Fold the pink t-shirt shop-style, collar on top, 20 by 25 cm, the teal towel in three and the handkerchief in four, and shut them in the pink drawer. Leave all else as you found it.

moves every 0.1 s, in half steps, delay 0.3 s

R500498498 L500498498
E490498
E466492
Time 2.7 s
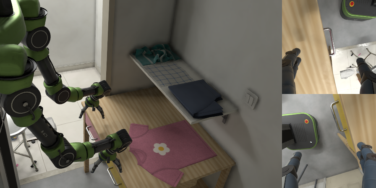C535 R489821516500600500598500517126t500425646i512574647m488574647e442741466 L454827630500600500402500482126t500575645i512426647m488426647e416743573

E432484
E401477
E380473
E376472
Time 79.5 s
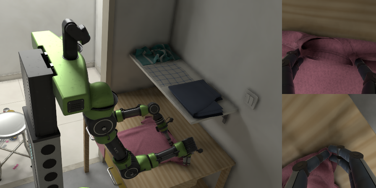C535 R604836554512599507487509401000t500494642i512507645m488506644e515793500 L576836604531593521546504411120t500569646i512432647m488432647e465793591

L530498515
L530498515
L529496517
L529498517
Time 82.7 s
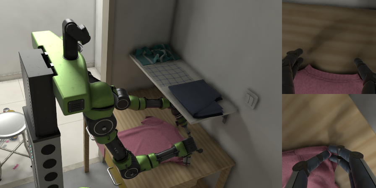C535 R604836554512599507487509401000t500494642i512507645m488506644e515793500 L609835621535591523547504412120t500569646i512432647m488432647e498767602

L495486497503498490500t500496501i500503501m500503501
L491484495505496487500t500497500i500502500m500503500
L490482493507496486500t500496501i500503501m500503501
L488484492507494486500t500488502i500509502m500509502
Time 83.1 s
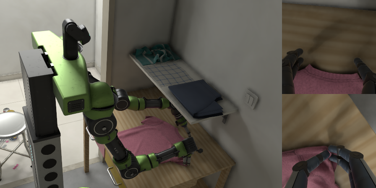C535 R604836554512599507487509401000t500494642i512507645m488506644e515793500 L609835621537590523547504412118t500568646i512433647m488433647e498768602

L487484491508494484500t500496499i500503499m500503499
L483488489507494486500t500499499
L479488485505496485500t500500498i500500498m500500498
L470490476503496490500i500503499m500503499
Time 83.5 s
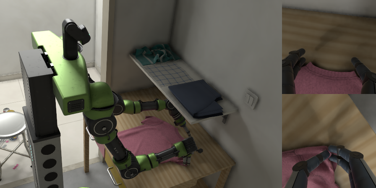C535 R604836554512599507487509401000t500494642i512507645m488506644e515793500 L608832620544585528550503413104t500560647i512438648m488439648e491776599

L458492467500496496500t500496501i500503501m500503501
L443494458t500487501i500510501m500511501
L430496448497498501500t500495500i500505500m500505500
L419496439496498503500
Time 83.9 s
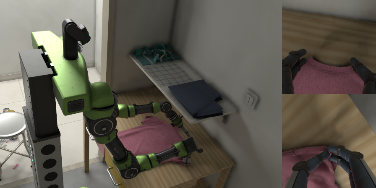C535 R604836554512599507487509401000t500494642i512507645m488506644e515793500 L604830617549581532552502415101t500559645i512441646m488441646e483783596

L414496436496498503500t500500499i500503499m500503499
L413496433495498504500t500500499i500499500m500500499
L416494432495498506500t500493500i500504500m500505500
L417492429491500509500t500497500
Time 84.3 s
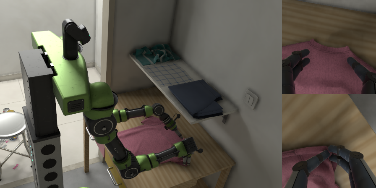C535 R604836554512599507487509401000t500494642i512507645m488506644e515793500 L591829607548582531554501416088t500552646i512447647m488447647e471791591

L419490430488500510500t500494500i500505500m500506500
L419488425487500512500i500505500m500505500
L420488423487502512500t500495500i500505500m500505500
L420490423486502513500t500496500i500505500m500505500
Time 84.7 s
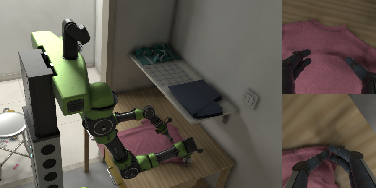C535 R604836554512599507487509401000t500494642i512507645m488506644e515793500 L576828594545585528554499416080t500548645i512450647m488451646e458797587

L423494422486502513500t500495500i500505500m500505500
L427496422488500514500t500495500i500505500m500505500
L428498421488500514500t500495500i500505500m500505500
L431500420489500517500t500495500i500505500m500505500
